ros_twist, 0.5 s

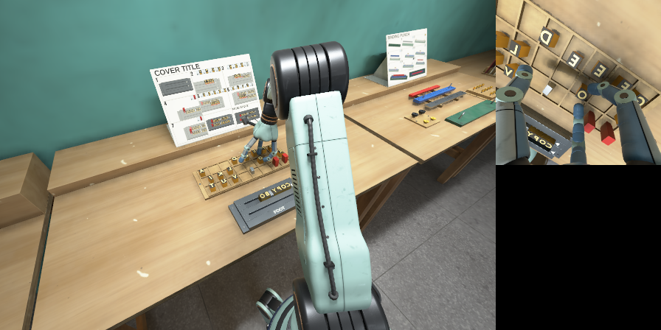R 370 -358 48, 8 18 -98, -36 -91 -19, 72, tips 0 -82 147, 21 12 147, -21 13 147. Base. Camera 27 146 577, 45 -57 -69, -78 -62 0

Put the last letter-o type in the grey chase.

twist: {linear: {x: 0.004, y: 0.008, z: -0.022}, angular: {x: 0.00, y: 0.00, z: 0.00}}
gripper: {position: 0.072}
thumb: {thumb_x: 0.000, thumb_y: 0.000, thumb_z: 0.000}
index: {index_x: 0.000, index_y: 0.000, index_z: 0.000}
middle: {middle_x: 0.000, middle_y: 0.000, middle_z: 0.000}
cmd_vel: {linear: {x: 0.000, y: 0.000}, angular: {z: 0.000}}
